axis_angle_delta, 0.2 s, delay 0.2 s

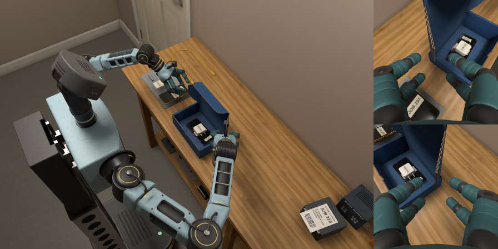R 499 -158 168, 45 58 -68, 80 -60 1, 38, tips 19 -27 131, 19 28 131, -19 25 131, -19 -26 131. L 498 167 168, 45 -58 -68, -79 -61 -1, 40, tips 19 26 131, 19 -30 131, -19 -25 131, -19 25 131. Base. Camera 26 -693 1252, 28 50 -82, 85 -53 -3

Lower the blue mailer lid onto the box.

right position: 2.9 -1.8 0.4; rotation: -0.19 -0.04 0.98 15.8; gripper: 3.7; thumb: 0.0 0.0 0.0; index: 0.0 -0.1 0.0; middle: 0.0 0.0 0.0; ring: 0.0 0.0 0.0
left position: 2.9 1.9 0.4; rotation: 0.20 -0.04 -0.98 15.6; gripper: 3.5; thumb: 0.0 0.0 0.0; index: 0.0 0.3 0.0; middle: 0.0 -0.1 0.0; ring: 0.0 0.0 0.0
base: 0.0 0.0 0.0
